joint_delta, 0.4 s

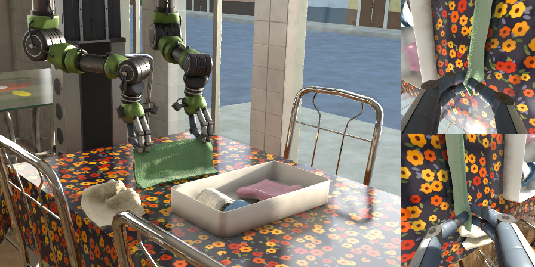R joints -27 -9 96 5 -99 27, 407 -75 886, 46 -1 -89, 89 1 46, 1, tips 0 -6 144, 12 12 146, -12 11 147. L joints -14 -13 100 4 -99 14, 407 149 886, 46 -1 -89, -89 -1 -46, 1, tips 0 6 144, 12 -13 147, -12 -10 145. Torso joints 804. Base. Camera 1882 -880 1391, -79 55 -26, 57 82 2

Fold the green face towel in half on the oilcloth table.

R471465480514548524499t500526484i500481491m500480490 L481459481505552516499t500476486i500523489m500518492 B500500500
